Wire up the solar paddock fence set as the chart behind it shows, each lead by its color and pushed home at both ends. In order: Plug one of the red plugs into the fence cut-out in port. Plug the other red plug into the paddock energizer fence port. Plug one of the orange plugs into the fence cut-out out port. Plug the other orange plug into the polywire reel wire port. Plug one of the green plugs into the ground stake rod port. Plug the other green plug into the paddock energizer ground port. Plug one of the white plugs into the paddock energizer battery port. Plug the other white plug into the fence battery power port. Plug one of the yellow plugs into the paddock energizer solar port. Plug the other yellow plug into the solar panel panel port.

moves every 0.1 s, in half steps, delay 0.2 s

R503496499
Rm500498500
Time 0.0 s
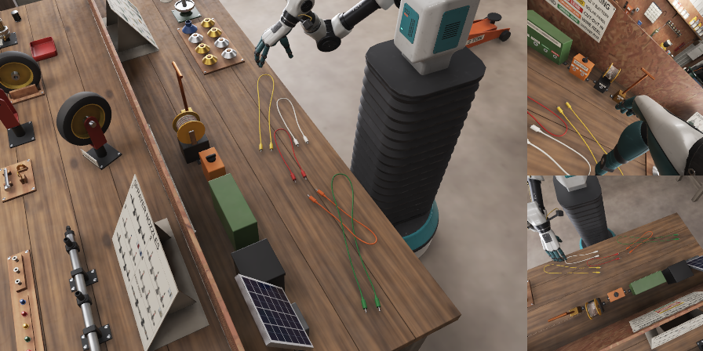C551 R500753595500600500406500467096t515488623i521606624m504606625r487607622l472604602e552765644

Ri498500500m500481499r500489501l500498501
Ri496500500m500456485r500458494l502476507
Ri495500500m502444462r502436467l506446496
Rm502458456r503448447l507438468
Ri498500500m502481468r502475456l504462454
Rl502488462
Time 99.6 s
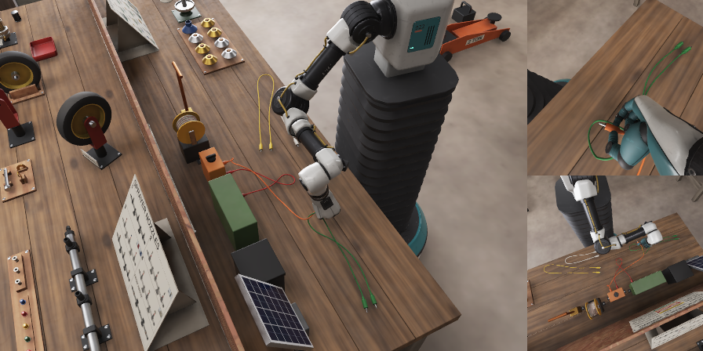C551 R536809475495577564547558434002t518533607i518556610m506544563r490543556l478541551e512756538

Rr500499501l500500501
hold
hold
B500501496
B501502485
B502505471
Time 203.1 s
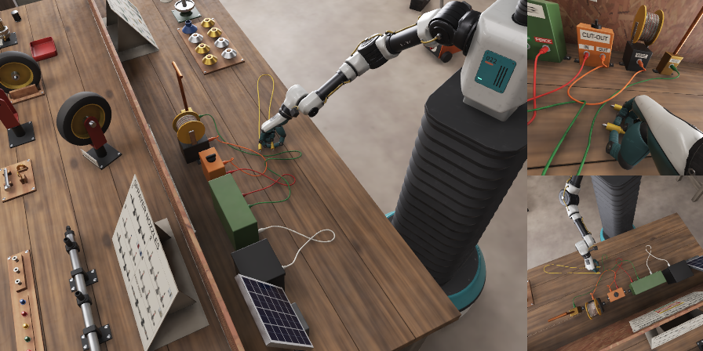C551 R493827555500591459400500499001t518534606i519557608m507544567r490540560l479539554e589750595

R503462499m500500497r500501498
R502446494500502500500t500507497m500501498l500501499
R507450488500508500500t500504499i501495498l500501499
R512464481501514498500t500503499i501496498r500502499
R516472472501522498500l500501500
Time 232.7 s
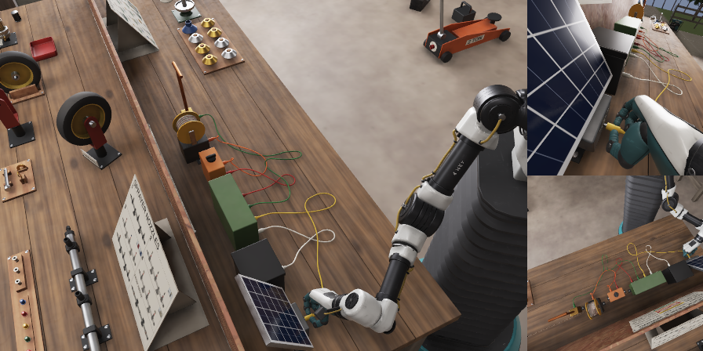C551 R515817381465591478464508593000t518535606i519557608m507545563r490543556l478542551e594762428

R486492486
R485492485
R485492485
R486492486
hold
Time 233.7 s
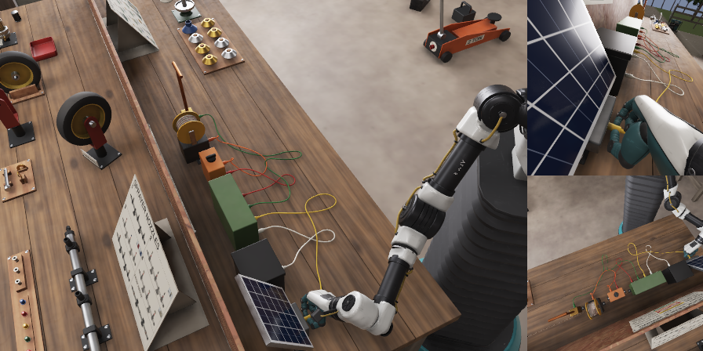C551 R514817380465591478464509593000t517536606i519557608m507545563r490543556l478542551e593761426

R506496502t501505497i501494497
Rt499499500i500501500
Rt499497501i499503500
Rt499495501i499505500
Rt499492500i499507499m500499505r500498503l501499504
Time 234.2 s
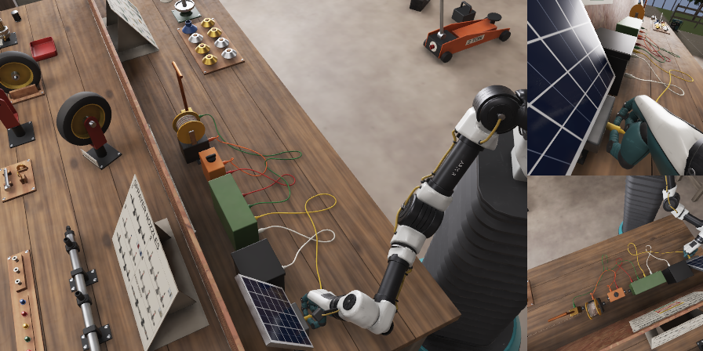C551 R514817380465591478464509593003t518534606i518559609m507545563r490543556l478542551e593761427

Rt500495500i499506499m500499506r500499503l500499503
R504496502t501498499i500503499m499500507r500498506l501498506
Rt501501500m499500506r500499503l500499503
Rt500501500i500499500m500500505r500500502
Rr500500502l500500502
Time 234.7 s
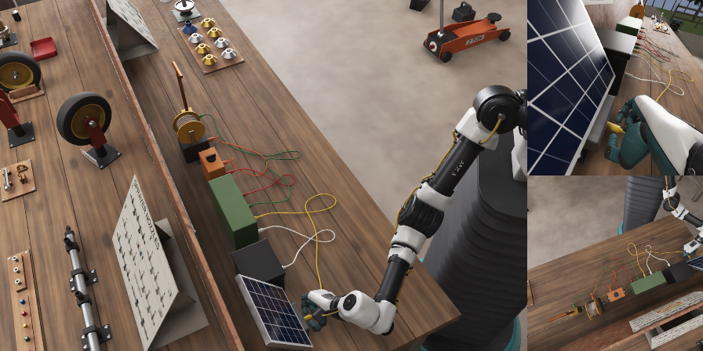C551 R514817380465591478464509593012t518529606i518566607m506544570r490541562l478539556e593762427

Rm500500502
R502494501r500500502
R506488502r500500502l501500502
R509478504
R518462510
R527448513r500499501
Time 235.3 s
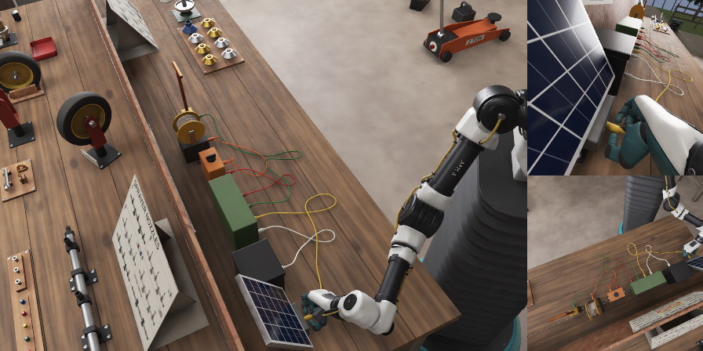C551 R515816380465591478464509593010t517529606i517565608m506544574r490541564l478539559e593762428

R545436521
R560426527
R573422533
R579424535
R568440530
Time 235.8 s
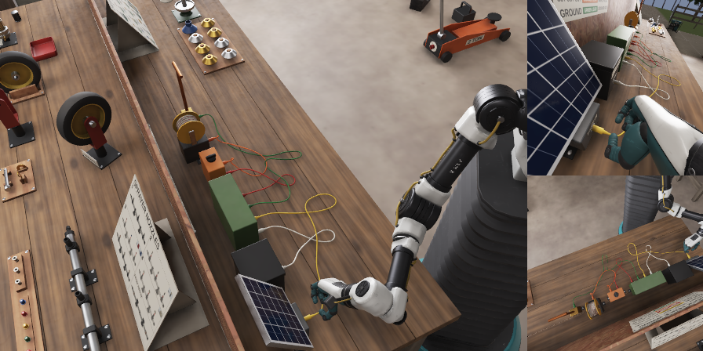C551 R524802385465591478463509593010t517529606i517565608m506544574r490540566l479539560e596767439

R542462518
R517484507
R504496500
hold
R503498499
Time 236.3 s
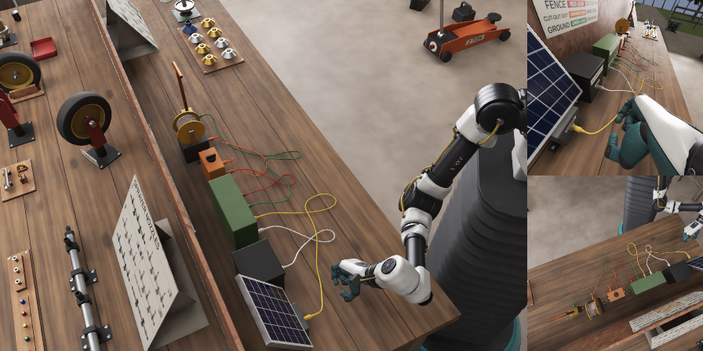C551 R535792390465591478463509593010t517529606i517565608m506544574r490540566l479539560e598769444

hold
hold
hold
hold
hold
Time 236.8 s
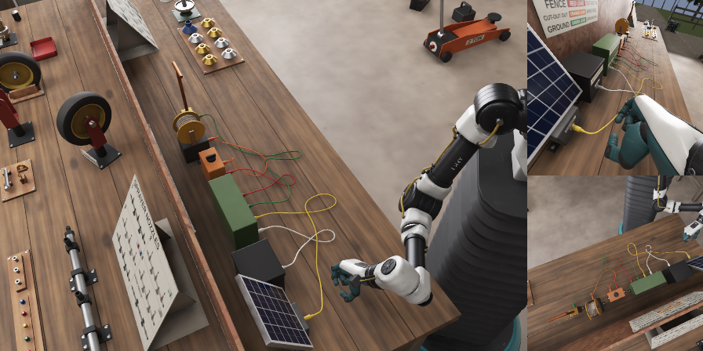C551 R535792390465591478464509593010t517529606i517565608m506544574r490540566l479539560e598769444

hold
hold
hold
hold
hold
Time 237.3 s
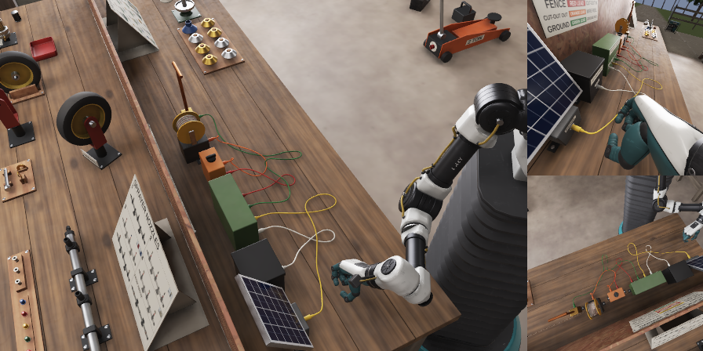C551 R535793390465591478464509593010t517529606i517565608m506544574r490540566l479539560e598769444

done
